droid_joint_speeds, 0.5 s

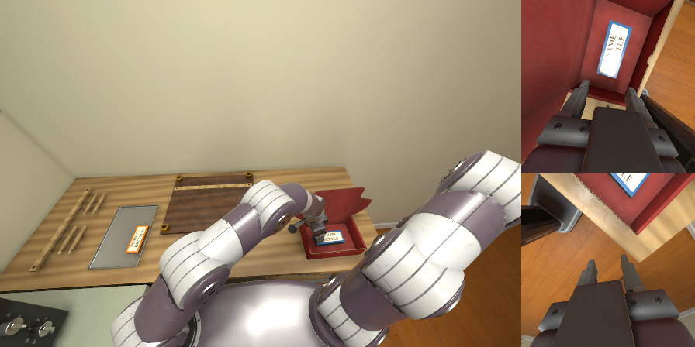R joints 58 16 32 118 -1 14 -108, 209 -433 151, 0 0 -100, 77 -64 0, 45. L joints -54 49 22 70 18 26 -44, 347 -264 118, 3 -28 -96, -99 -12 0, 68. Torso joints 874. Base. Camera 20 -11 848, 67 -6 -74, -9 -100 0

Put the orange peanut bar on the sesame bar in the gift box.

[0.00, 0.00, 0.00, 0.00, 0.00, 0.00, 0.00, 0.52, 0.23, -0.54, 0.24, 0.71, -0.28, -0.22, 0.40, 0.27, 0.000, 0.000, 0.000, 0.000]
